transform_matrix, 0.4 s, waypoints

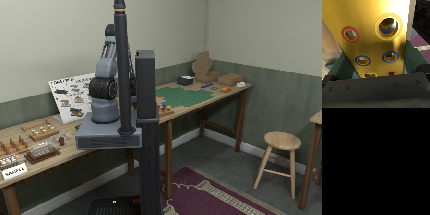R -64 -295 98, 0 0 -100, -65 76 0, 92. Base. Camera -152 1342 733, -6 -93 -35, -100 7 -1
matrix: -0.758 -0.652 -0.003 -0.064 -0.652 0.758 -0.001 -0.295 0.003 0.002 -1.000 0.098; gripper: 0.092
base: 0.000 0.000 0.000

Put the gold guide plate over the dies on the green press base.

matrix: -0.758 -0.652 -0.003 -0.064 -0.652 0.758 -0.001 -0.295 0.003 0.001 -1.000 0.090; gripper: 0.082
